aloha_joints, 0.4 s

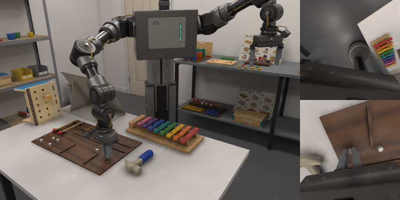R joints 78 32 -121 66 -52 4 -7, 568 -364 30, 0 0 -100, -69 -72 0, 13. L joints 129 38 -130 97 -72 28 143, 537 353 401, 0 0 -100, 0 -100 0, 110. Torso joints 815. Base. Camera 1507 -284 643, -93 12 -36, 14 99 -3
[2.258, 0.655, -2.274, 1.697, -1.263, 0.494, 2.498, 1.00, 1.366, 0.559, -2.113, 1.158, -0.905, 0.078, -0.128, 0.12, 0.815, 0.000, 0.000, 0.000]

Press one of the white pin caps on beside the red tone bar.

[2.256, 0.655, -2.275, 1.694, -1.262, 0.493, 2.495, 1.00, 1.490, 0.573, -2.053, 1.366, -1.045, 0.032, 0.015, 0.00, 0.816, 0.000, 0.000, 0.000]
